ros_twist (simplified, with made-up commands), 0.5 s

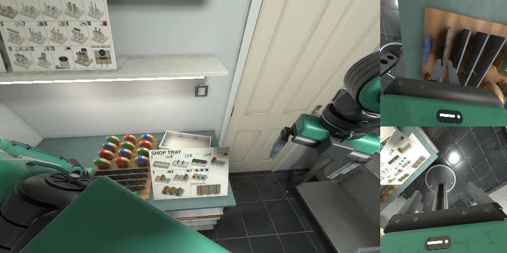R 404 -130 524, 0 0 -100, 0 -100 0, 110. L 157 645 66, 0 0 -100, 86 51 0, 13. Base. Head 26 43. Camera 128 39 808, 66 32 -68, 44 -90 0

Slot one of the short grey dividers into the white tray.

right_twist: {linear: {x: 0.000, y: -0.001, z: 0.000}, angular: {x: 0.00, y: 0.00, z: 0.00}}
right_gripper: {position: 0.110}
left_twist: {linear: {x: 0.000, y: 0.000, z: -0.028}, angular: {x: 0.00, y: -0.01, z: 0.00}}
left_gripper: {position: 0.013}
cmd_vel: {linear: {x: 0.000, y: 0.000}, angular: {z: 0.000}}
head: {pan: 0.00, tilt: 0.00}
